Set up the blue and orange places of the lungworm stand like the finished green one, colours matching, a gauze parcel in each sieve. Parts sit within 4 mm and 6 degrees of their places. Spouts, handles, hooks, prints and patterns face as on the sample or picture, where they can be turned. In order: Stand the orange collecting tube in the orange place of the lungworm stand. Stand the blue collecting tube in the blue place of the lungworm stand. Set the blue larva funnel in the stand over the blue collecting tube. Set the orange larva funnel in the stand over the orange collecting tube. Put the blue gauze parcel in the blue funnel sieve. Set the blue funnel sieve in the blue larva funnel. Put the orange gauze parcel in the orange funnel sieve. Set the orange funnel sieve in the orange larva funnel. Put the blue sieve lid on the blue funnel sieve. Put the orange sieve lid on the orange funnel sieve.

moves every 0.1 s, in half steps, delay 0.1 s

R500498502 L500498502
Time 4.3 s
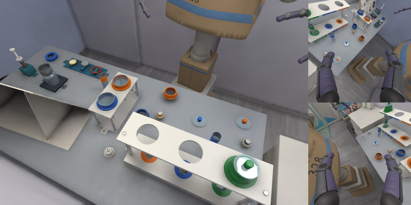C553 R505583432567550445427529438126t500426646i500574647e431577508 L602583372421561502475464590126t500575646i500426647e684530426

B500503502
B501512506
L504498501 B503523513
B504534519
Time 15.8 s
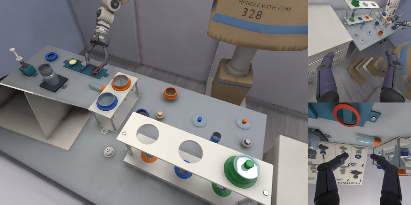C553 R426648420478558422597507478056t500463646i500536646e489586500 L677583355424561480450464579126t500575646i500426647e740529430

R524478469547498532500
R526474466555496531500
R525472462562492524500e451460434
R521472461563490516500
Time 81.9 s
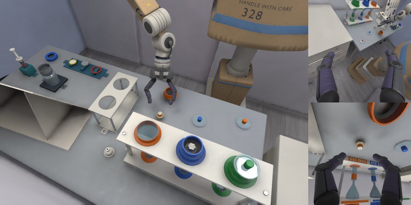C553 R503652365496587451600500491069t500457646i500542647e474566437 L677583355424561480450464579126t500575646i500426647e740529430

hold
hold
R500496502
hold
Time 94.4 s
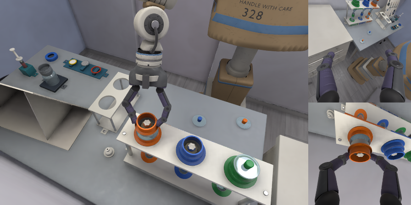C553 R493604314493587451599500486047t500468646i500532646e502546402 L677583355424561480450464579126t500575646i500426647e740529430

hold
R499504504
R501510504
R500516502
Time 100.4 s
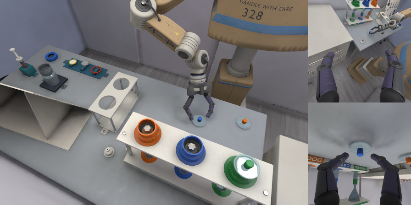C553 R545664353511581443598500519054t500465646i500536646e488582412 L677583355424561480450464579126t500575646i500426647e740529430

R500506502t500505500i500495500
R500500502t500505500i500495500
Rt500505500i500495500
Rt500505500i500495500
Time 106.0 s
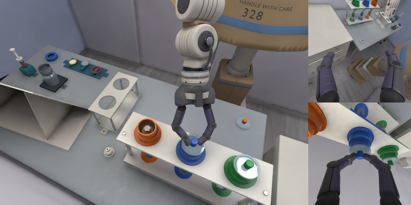C553 R523606300504581442600500507013t500486645i500516646e511550395 L678583355424561480450464579126t500575646i500426647e740529431

hold
Rt500504499i500494498
Rt500499500i500499500
Rt500498500i500502500
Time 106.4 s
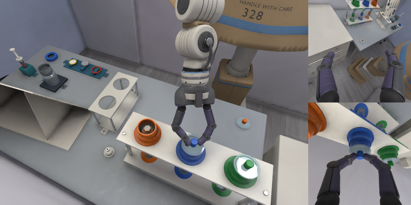C553 R523607300504581442600500507014t500485646i500516646e511550395 L678583355424561480450464579126t500575646i500426647e740529431

Rt500496500i500504500
Rt500489500i500511500
Rt500489500
hold
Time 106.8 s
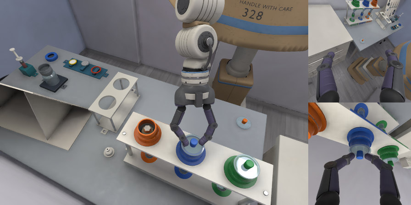C553 R523607300504581442600500507024t500480646i500520646e511550395 L678583355424561480450464579126t500575646i500426647e740529431

hold
hold
hold
R497488506
R497474510
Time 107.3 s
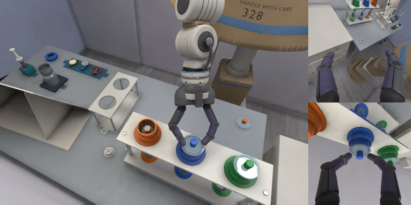C553 R523607300504581442600500507039t500472646i500527647e511550395 L678583355424561480450464579126t500575646i500426647e740529431

R502460518500498500500
R510452529500494500500
R524460541500490500500
R538478555500488500500
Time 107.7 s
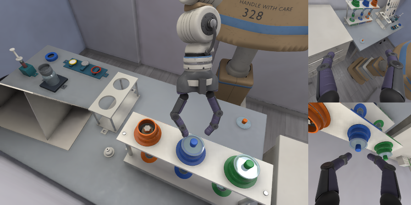C553 R525598304506581442599500510039t500472646i500527647e509545397 L678583355424561480450464579126t500575646i500426647e740529431

R553498566500486500500e466492529
R564518570502484498500
R568534572502484498500
R568546570502486500500
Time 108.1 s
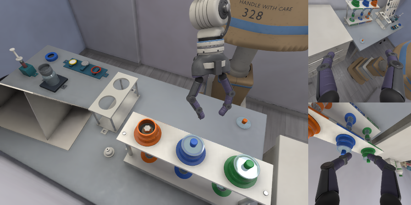C553 R535599316511581442598501519039t500472646i500527647e501544403 L678583355424561480450464579126t500575646i500426647e740529430

R567550564502486500500
R567556562502486498500
R564558558500486498500
R562560556500486500500
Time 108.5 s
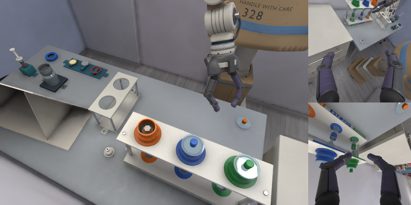C553 R552611331517581444595500530039t500472646i500527647e498549404 L678583355424561480450464579126t500575646i500426647e740529430

R562566558502486500500e513528480
R562566554502488498500e517530478
R561568552500488498500e521536475
R559568551500486500500e527544472
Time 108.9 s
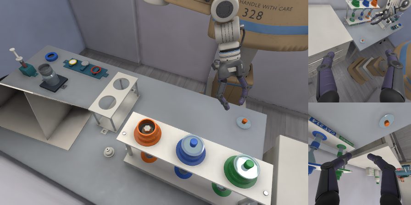C553 R567626343523581446592500539039t500472646i500527647e501556400 L678583355424561480450464579126t500575646i500426647e740529430

R559570549500486500500e531552472
R558570545500486500500e535554473
R553570537500488500500e535558477
R548564528500488498500e528556486
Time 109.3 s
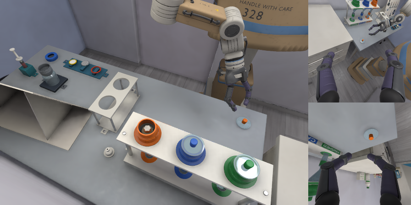C553 R580642353528582449587501549039t500472646i500527647e508566393 L678583355424561480450464579126t500575646i500426647e740529430

R537556517500490498500
R525546507500492500500
R516534500500494500500
R510522497
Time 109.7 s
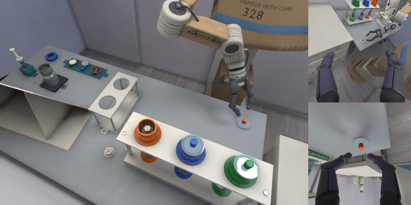C553 R588655355531582451584500554039t500472646i500527647e513577391 L678583355424561480450464579126t500575646i500426647e740529430

R504510497
R500502500
R498498502500498500500
hold
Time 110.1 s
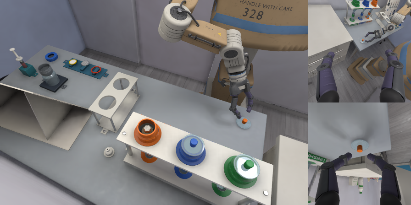C553 R589657354532582452583500555039t500472646i500527647e514580391 L678583355424561480450464579126t500575646i500426647e740529430

hold
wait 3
R500498502
hold
hold
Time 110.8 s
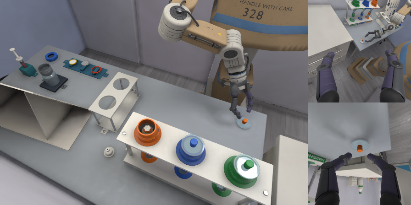C553 R589657354532582452583500556039t500472646i500527647e514580391 L678583355424561480450464579126t500575646i500426647e740529430

hold
R503508496t500505500i500495500
R507518489
R508526487i500495500
R508528487t500504500i500495500
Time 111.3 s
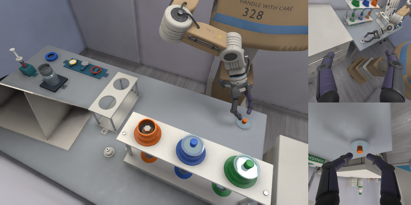C553 R590660353532582452583500556032t500476646i500524647e515582391 L678583355424561480450464579126t500575646i500426647e740529430

R505522493t500504500i500495500
R502514498t500504500i500495500
R500508502t500504500i500495500
R498500502t500504500i500495500
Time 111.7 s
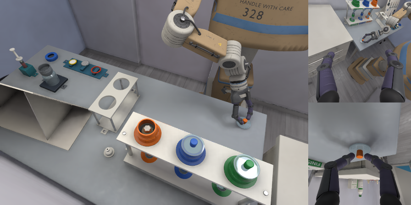C553 R592665350532582452583500556022t500480646i500519647e517586391 L678583355424561480450464579126t500575646i500426647e740529430

Rt500504500i500495500
Rt500504500i500495500
Rt500502499i500495498
Rt500505498i500491496
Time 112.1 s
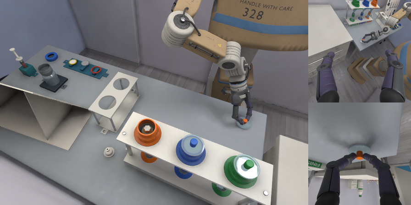C553 R592665350532582452583500556015t500484646i500515647e517586391 L678583355424561480450464579126t500575646i500426647e740529430

Rt500508496i500487494
hold
R498496502t500509496i500488495
R498482502500502500500t500509497
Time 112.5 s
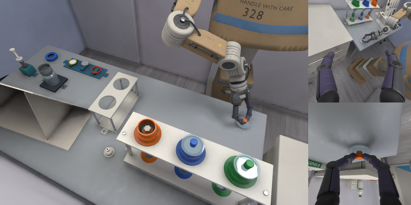C553 R592665350532582452583500556013t500484645i500514646e517586391 L678583355424561480450464579126t500575646i500426647e740529430

R494466501500504500500
R484448498500508500500
R469432494500514500500e487446494
R448426487500516500500
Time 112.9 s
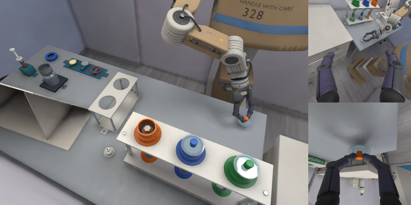C553 R590659350530582451585500553013t500484646i500514646e516582390 L678583355424561480450464579126t500575646i500426647e740529430

R433424481500516500500
R423426480500516500500
R419432481500516500500
R418434479500516500500
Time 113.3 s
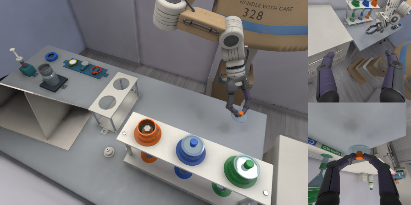C553 R577643346525581447591500542013t500484646i500514646e508569393 L678583355424561480450464579126t500575646i500426647e740529430

R416436477500516500500
R416440477500514500500
R414438477500514500500e467458537
R414438477500516502500e469464536
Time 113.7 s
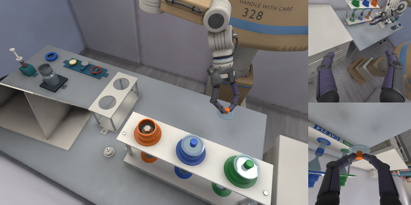C553 R558629340519581445595500531013t500484646i500514646e497561402 L678583355423561480450464579126t500575646i500426647e740529430

R416442479500516502500e474470534
R414442477500516500500
R414442475500516500500
R412442473500516500500
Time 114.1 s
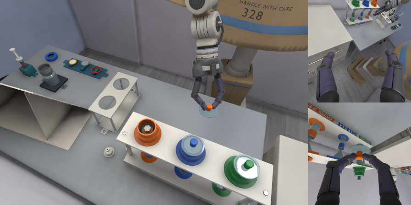C553 R539617335512582443598500520013t500484646i500514646e491554410 L678583355423561480450464579126t500575646i500426647e740529430

R414446475498518500500
R414448473498520502500
R411450471500522502500
R411458470500524500500
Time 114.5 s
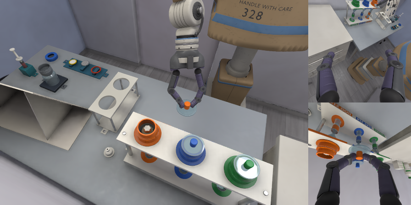C553 R522606329505581442600499509013t500484646i500514646e489549414 L677583355424561480450464579126t500575646i500426647e740529430

R413464465498526500500
R423478466498526502500
R435492466500524502500
R454508470500522502500
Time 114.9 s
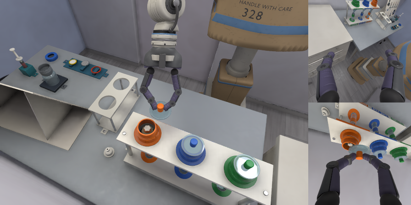C553 R501598321494582443599499488013t500484646i500514646e492546412 L677583355424561480450464579126t500575646i500426647e740529430

R471520476498518502500
R486520484498510502500
R495516493
hold
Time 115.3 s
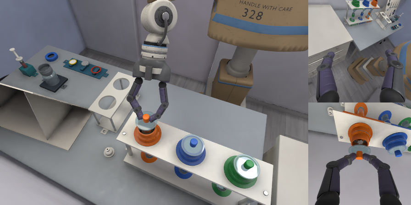C553 R493601314486582444597500476013t500484646i500514646e496548407 L677583355424561480450464579126t500575646i500426647e740529431

R500500502498502500500
hold
hold
hold
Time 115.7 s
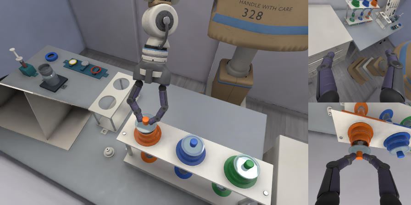C553 R493602314485581444597500475013t500484646i500514646e496548406 L677583355424561480450464579126t500575646i500426647e740529431

R499498504
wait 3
R501506506
R501512506
R501514504
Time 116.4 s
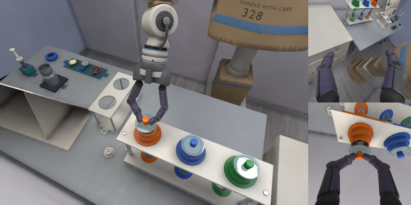C553 R493603314485581444597500475013t500484646i500514646e496549407 L677583355424561480450464579126t500575646i500426647e740529431

R500514502
R501512504
R499506504
R499502504
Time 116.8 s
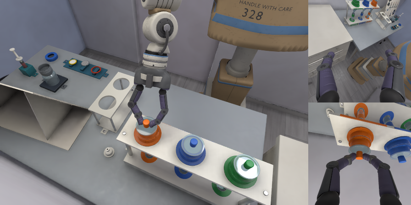C553 R493606314485581444597500475013t500484646i500514646e495551407 L677583355424561480450464579126t500575646i500426647e740529430

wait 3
Rt500507498i500491497
Rt500502499i500497499
Rt500499500i500501500
Rt500497500i500503500
R500498502t500495500i500505500
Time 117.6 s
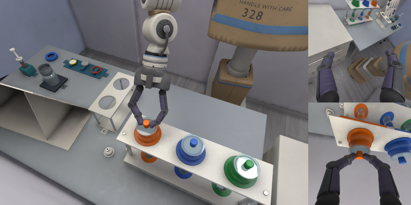C553 R493607314485581444597500475015t500483646i500515647e495551407 L677583355424561480450464579126t500575646i500426647e740529430

Rt500489500i500512500
Rt500492500i500510500
Ri500506500
hold
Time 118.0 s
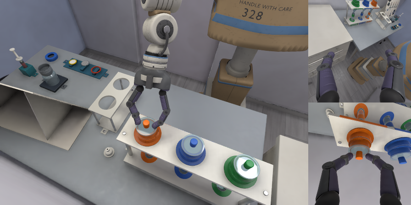C553 R493607314485581444597500475034t500474646i500524647e495551407 L677583355424561480450464579126t500575646i500426647e740529430

hold
R499494504
R499482508e504484501
R502466512
R505450524498498500500
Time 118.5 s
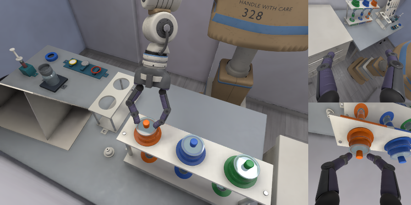C553 R493606315485581444597500475037t500473646i500526647e495550407 L677583355424561480450464579126t500575646i500426647e740529431

R509442537496496501500
R509446549496494501500
R510454557498494500500
R511466553500498500500e484478534
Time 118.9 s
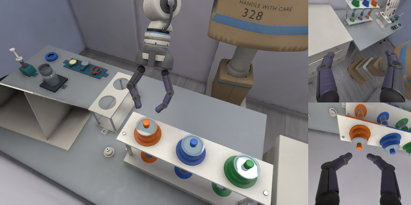C553 R495595321487580441597500478037t500473646i500526647e491545414 L678583355424561480450464579126t500575646i500426647e740529431

R510476541504502499500e497472523
R508484529504504499500e504476512
R504490518504504499500e507484505
R501494510
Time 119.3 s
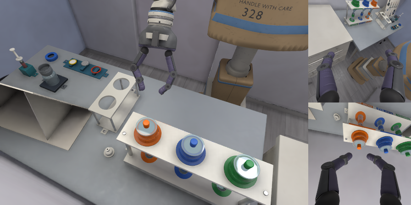C553 R497589330486580442597500477037t500473646i500526647e489540420 L677583355424561480450464579126t500575646i500426647e740529430

hold
R499498504
hold
hold
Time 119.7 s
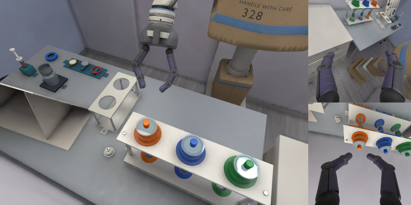C553 R498589331486581443597500476037t500473646i500526647e489539420 L677583355424561480450464579126t500575646i500426647e740529430

hold
hold
hold
hold
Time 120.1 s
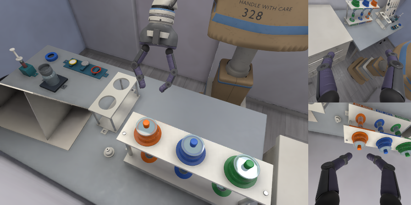C553 R497589331486581443597500476037t500473646i500526647e489539420 L677583355424561480450464579126t500575646i500426647e740529430

hold
hold
hold
hold
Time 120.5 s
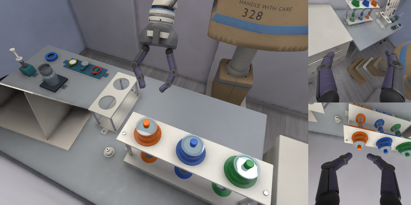C553 R497589331486581443597500476037t500473646i500526647e489539420 L677583355424561480450464579126t500575646i500426647e740529430

done
